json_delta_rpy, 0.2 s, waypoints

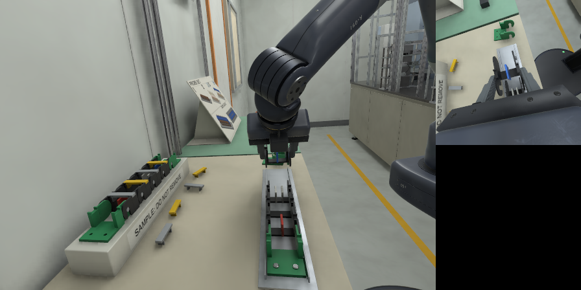R 467 -63 986, -19 -62 -76, -96 28 1, 54. Base. Camera 641 442 1179, -8 -95 -30, -99 12 -11

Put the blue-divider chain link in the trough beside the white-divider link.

{"arm": {"position": {"x": -2.6, "y": 10.0, "z": -0.5}, "rotation": {"roll": 0.3, "pitch": 0.7, "yaw": -1.5}, "grip": 0.40}}
